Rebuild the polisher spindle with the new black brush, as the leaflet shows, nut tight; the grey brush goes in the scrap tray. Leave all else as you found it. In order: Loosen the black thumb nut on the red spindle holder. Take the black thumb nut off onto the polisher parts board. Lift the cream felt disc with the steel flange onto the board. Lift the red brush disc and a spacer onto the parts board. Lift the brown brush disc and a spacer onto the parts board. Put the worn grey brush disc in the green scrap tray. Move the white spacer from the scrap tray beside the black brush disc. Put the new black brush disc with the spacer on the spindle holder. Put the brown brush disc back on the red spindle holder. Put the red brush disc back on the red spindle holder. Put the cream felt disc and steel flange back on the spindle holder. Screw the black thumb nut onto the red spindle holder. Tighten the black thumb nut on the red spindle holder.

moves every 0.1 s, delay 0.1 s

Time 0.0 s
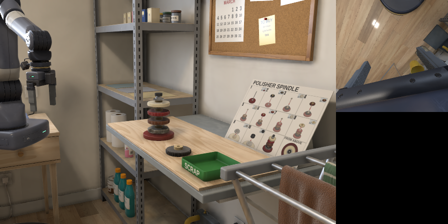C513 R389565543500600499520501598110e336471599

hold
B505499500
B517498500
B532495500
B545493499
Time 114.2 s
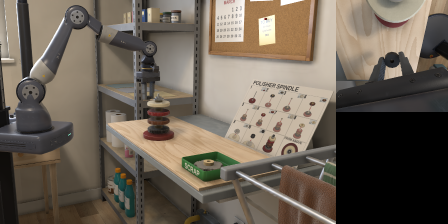C513 R476572643500600500434500425033e400483620

R516474462500476500500
R518481460500476500500
R518488460500478499500
R513495467500483499500
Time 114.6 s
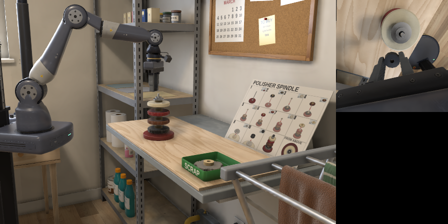C513 R485560625500600500468500405033e404484612

R509498476500488500500
R505499488500494500500
hold
hold
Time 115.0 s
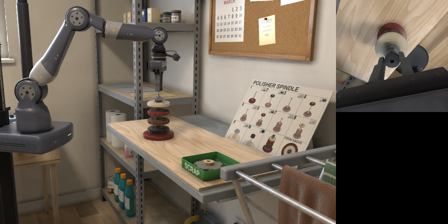C513 R489560616500600500482500402033e406485609

hold
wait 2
R498499500
hold
hold
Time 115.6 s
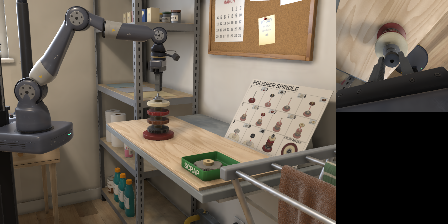C513 R488559617500600500482500402033e406485609

hold
R498501500
R498503500
R499503499
R499503499
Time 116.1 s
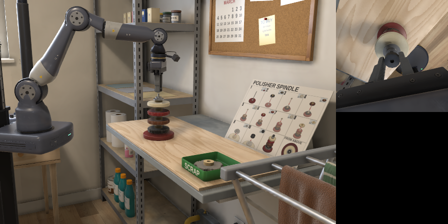C513 R488561617500600500482500402033e406485610

R499504499
R499504500
R499504500
R499504499
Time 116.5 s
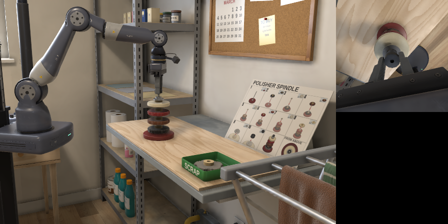C513 R488563617500600500482500402033e406485610

R499504499
R499503499
R499502500
hold
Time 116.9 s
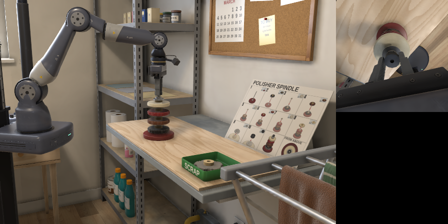C513 R488564617500600500482500402033e407485610

hold
R499500499500524500500
R499501499500549500500
R499501499500559500500
R499501500499559500500
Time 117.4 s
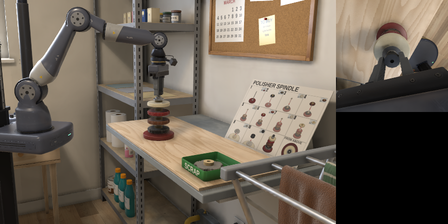C513 R488564617500600500440500420033e407485609

R499501500499559500500
R499501500500559500500
R499501500500560500500
R499501500499560500500
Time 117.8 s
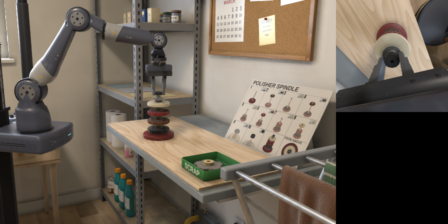C513 R488564617500600500401500484033e406485609

R499501500499559501500
R499501500500560500500
R500501500500560500500
R500500500500560500500
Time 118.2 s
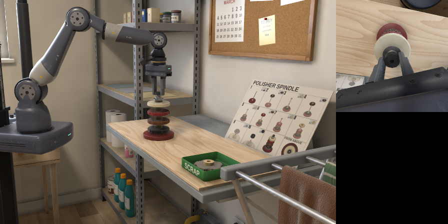C513 R488564617500600500434500575033e406485610

R500500500500559500500
R500500499500559500500
R500500499500560500500
R500501499499560500500
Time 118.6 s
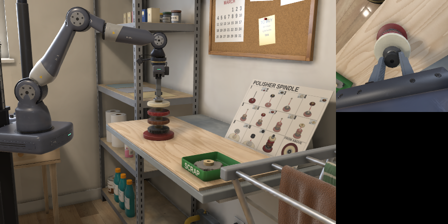C513 R488564617500600500515500599033e406485609

R500501499499559500500
R500500499499559500500
R500500499499560500500
R500500499499560500500
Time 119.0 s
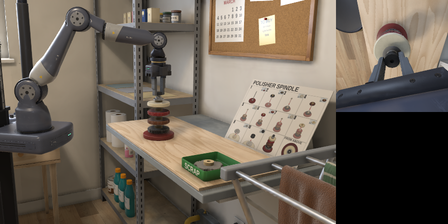C513 R488564617500600500586499550033e406485610

R499500499499559501500
R499500499500559501500
R499500499500560501500
R499500499499560501500
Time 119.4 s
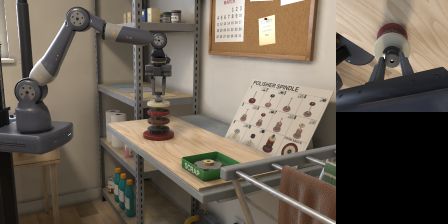C513 R488564617501600500597500476033e406485610

R499500499500559501500
R499500499500556500500
R499500499500534500500
R499500499500513500500
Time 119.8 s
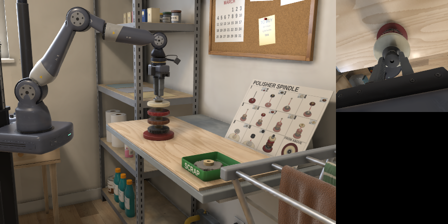C513 R488565617500600500538500408033e406485610

hold
hold
R499500499500475500510
R499500499500451500509
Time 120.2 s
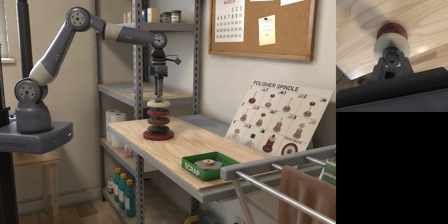C513 R488565617500600500538500407033e406485610

R499500499500441500500
R499499500501441500500
R499499500501440500500
R499499499500441500500
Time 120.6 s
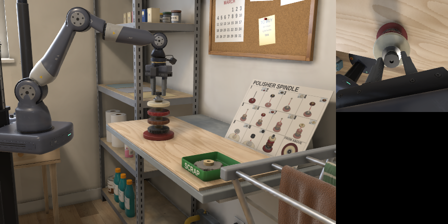C513 R488565617500600500595500469042e407486610

R498499499500440500500
R498499500501441500500
R499499499501441500500
R499499499501441500500
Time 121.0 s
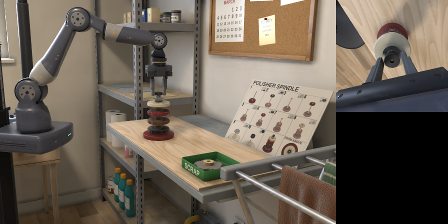C513 R488565617500600500584500554042e407485610

R499499499500441500500
R499499499500441499500
R499499500501441500500
R499499500501441500500
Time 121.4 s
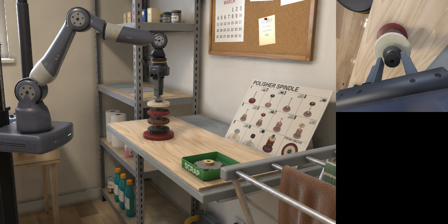C513 R488565617500600500511500599042e407485610

R499500499500441500500
R498499499500440500500
R498499500500440500500
R499499500501441500500
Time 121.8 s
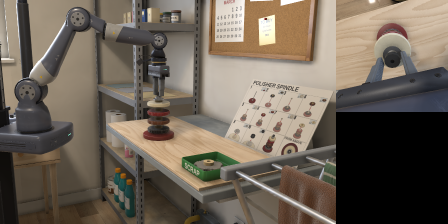C513 R488565617500600500430500571042e406485610

R499499499501441500500
R499499499501440500500
R499499499500441499500
R499499499500441499500
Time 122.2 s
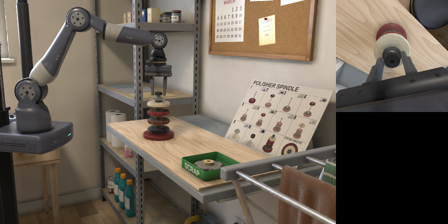C513 R488565617500600500400500491042e407485610

R499499500500441500500
R499499500501441500500
R499499499501441500500
R498499499500448500479
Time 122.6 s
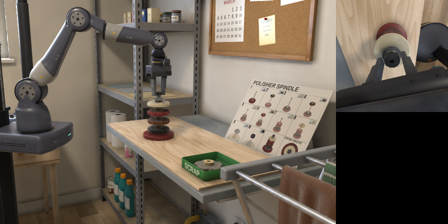C513 R488565617500600500444500417042e407485609

R499499499500490500500
R499499500500534500500
R499499499500555499500
R499499499500559499500
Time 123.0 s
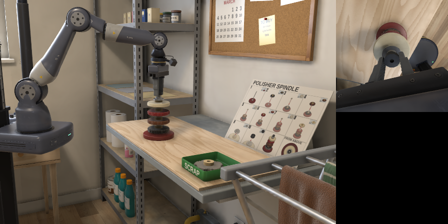C513 R488565617500600500441500420033e406485610

R499499499500560500500
R499499499500560500500
R499499499499560500500
R499499498499559500500
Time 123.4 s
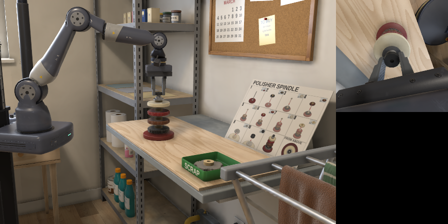C513 R488565617500600500400500496033e406485610

R499499498500559500500
R498499499500560500500
R498499499499560501500
R498499499500559501500
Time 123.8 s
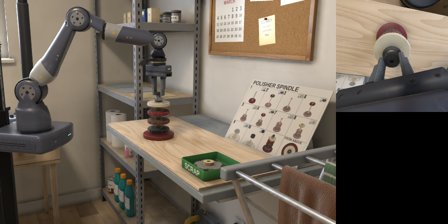C513 R488565617501600500434500575033e406485610

R498499499500559500500
R498499499499559500500
R498499499500559501500
R498499499500560500500
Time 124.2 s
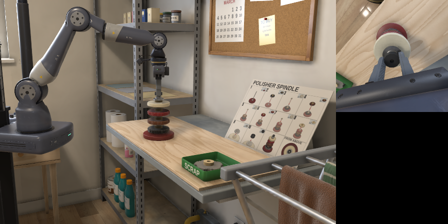C513 R488565617500600500516500599033e406485609

R498499499499559500500
R498499499499559501500
R498499499499559501500
R498499499499560501500
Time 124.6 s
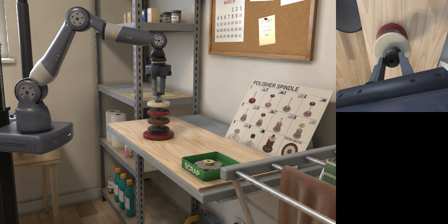C513 R488565617501600500587499550033e406485609

R498499499499559501500
R499499499500559501500
R499499499500559501500
R499499499500559501500
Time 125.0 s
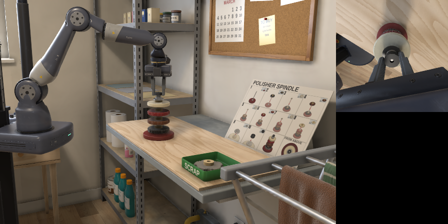C513 R488565617501600500594499465033e406485609

R499499499500560501500
R499499499500556501500
R499499499500535500500
hold
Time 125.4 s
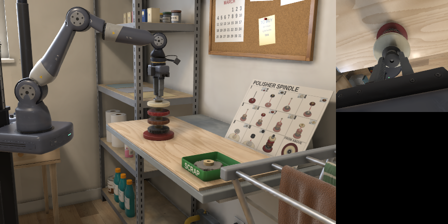C513 R488565617500600500538500407033e406485609

R499499499500502500500
hold
hold
R499499499500475500510
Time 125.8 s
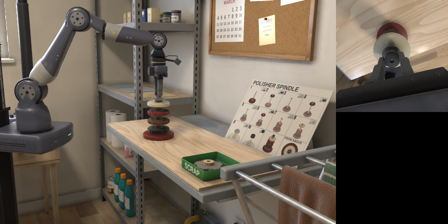C513 R488565617500600500534500406033e406485609

R499499499500451500509
R499500499500442500500
R499500500501440500500
R498499500501440500500
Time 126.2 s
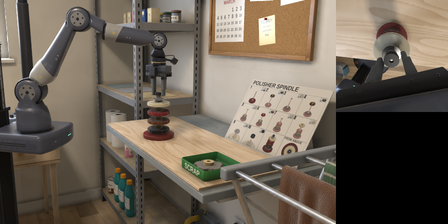C513 R488565617500600500591500458042e407485609

R498499499500441500500
R499499499500441500500
R499499500501440500500
R499499500501440500500
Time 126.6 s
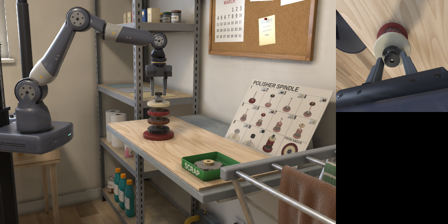C513 R488565617500600500594500534042e406485610

R499499499500440500500
R499499499500440500500
R499499499501441500500
R499499499501441500500
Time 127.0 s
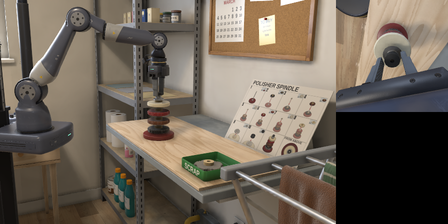C513 R488565616500600500523500597042e407485609

R499500499500440500500
R499500500500441500500
R499499500501441500500
R499499500501441500500
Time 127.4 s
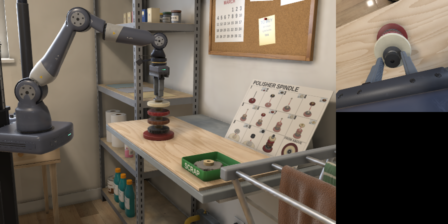C513 R488565617500600500439500579042e407486610

R498499499501440499500
R498499499500440499500
R499499499500440500500
R499499500500441500500
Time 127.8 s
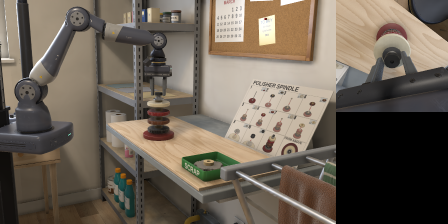C513 R488565616500600500400500502042e406485610

R499499500501441500500
R499499499501441500500
R499500499500441500500
R499499499500441499500
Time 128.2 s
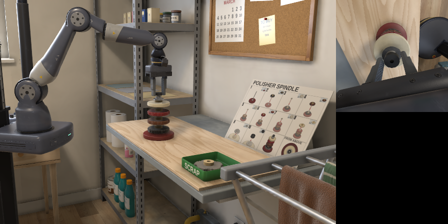C513 R488565616500600500434500424042e407486610

R499499500501448499479
R499499499500490500500
R499499499500534500500
R498499499500556500500
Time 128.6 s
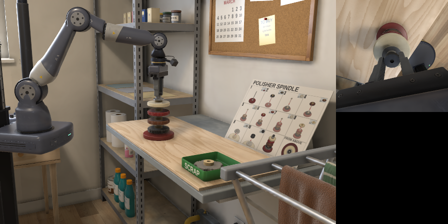C513 R488565617500600500449500414032e406485609

R498499499499559500500
R499499499499560500500
R499499499500560500500
R499499499500560500500
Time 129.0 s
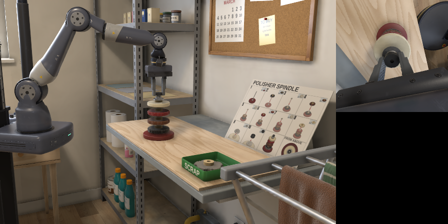C513 R488565617501600500401501485032e406485610

R499499499500559500500
R499499499500560501500
R499499499500560501500
R499499499500560500500
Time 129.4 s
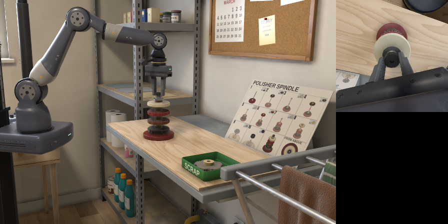C513 R488565617500600500426500567032e406485610

R499499499500560500500
R499499499500560500500
R499499499500559500500
R499499499499560500500
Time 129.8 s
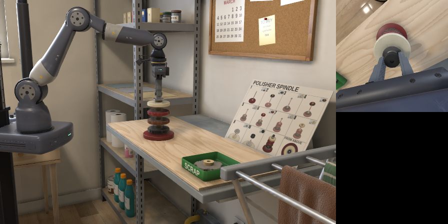C513 R488565617501600500505500600032e406485609

R499499499499559501500
R499499499500559501500
R499499499499559500500
R499499499499560500500
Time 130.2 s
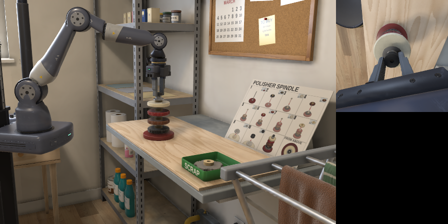C513 R488565617500600500581499559032e406485609

R499499499499559500500
R499499499500559500500
R499499499500560501500
R499499499500559501500
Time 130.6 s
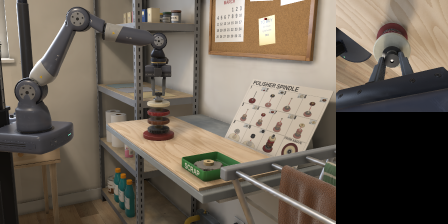C513 R488565617501600500599499486032e406485610

R499499499500560500500
R499499499500560500500
R499499499500556500500
R498499499500535500500
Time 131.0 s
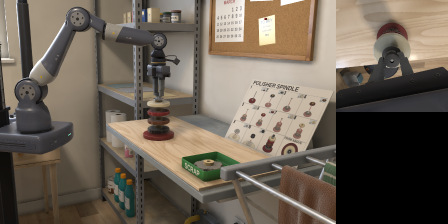C513 R488565617500600500552500415032e406485609

hold
hold
hold
R499499499500476500510
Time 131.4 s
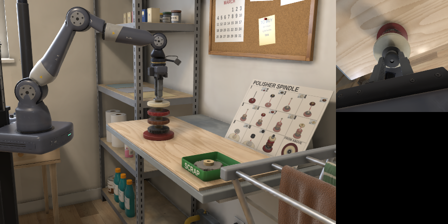C513 R488565617501600500534500406032e406485609

R499499499500451500500
R499499499500441500500
R498500499500441500500
R498500499500440500500
